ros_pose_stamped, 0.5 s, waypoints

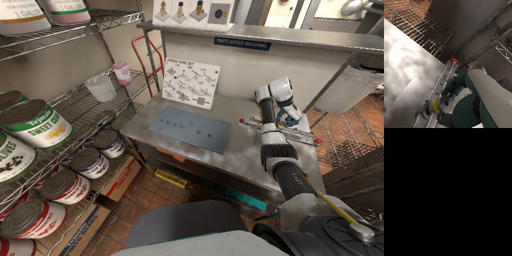R 471 -552 1029, 0 0 -100, -49 -87 0, 26, tips 15 25 125, 24 67 126, 6 66 126, -10 43 56, -22 42 51. Base. Camera 72 -15 1525, 65 -8 -76, -13 -99 0
pose: {position: {x: 0.4708, y: -0.5516, z: 1.0285}, orientation: {x: 0.968, y: -0.251, z: 0.000, w: 0.001}}
gripper: {position: 0.0264}
thumb: {thumb_x: 0.0155, thumb_y: 0.0254, thumb_z: 0.1249}
index: {index_x: 0.0245, index_y: 0.0671, index_z: 0.1260}
middle: {middle_x: 0.0061, middle_y: 0.0663, middle_z: 0.1256}
ring: {ring_x: -0.0097, ring_y: 0.0431, ring_z: 0.0558}
little: {little_x: -0.0219, little_y: 0.0420, little_z: 0.0509}
base: {forward: 0.0000, left: 0.0000, turn_left: 0.000}

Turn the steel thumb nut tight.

pose: {position: {x: 0.4699, y: -0.5522, z: 1.0281}, orientation: {x: 0.972, y: 0.234, z: -0.002, w: 0.000}}
gripper: {position: 0.0373}
thumb: {thumb_x: 0.0152, thumb_y: 0.0211, thumb_z: 0.1238}
index: {index_x: 0.0245, index_y: 0.0731, index_z: 0.1260}
middle: {middle_x: 0.0061, middle_y: 0.0735, middle_z: 0.1256}
ring: {ring_x: -0.0097, ring_y: 0.0418, ring_z: 0.0604}
little: {little_x: -0.0210, little_y: 0.0389, little_z: 0.0565}
